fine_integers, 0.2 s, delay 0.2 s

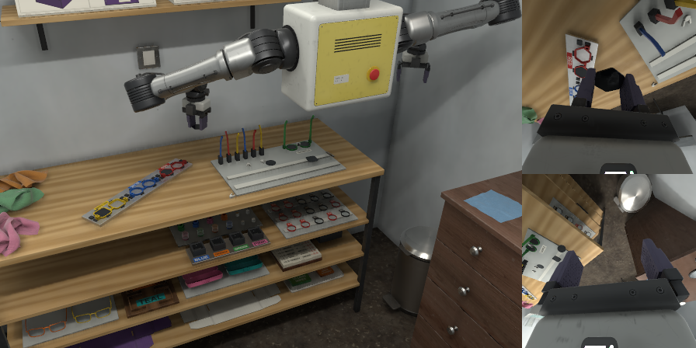R 241 -520 306, 0 0 -100, -57 -82 0, 94. L 419 329 186, 0 0 -100, -78 -63 0, 41. Base. Camera -1198 810 959, 78 -36 -51, -42 -91 0
24075,-52004,30587,-29944,9402,21,9400,41909,32869,18637,-28307,13576,-34,4101,0,0,0

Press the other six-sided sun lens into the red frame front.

24088,-52017,30610,-29953,9406,25,9400,43997,41168,14725,-27622,14996,-4,3663,5,8,2
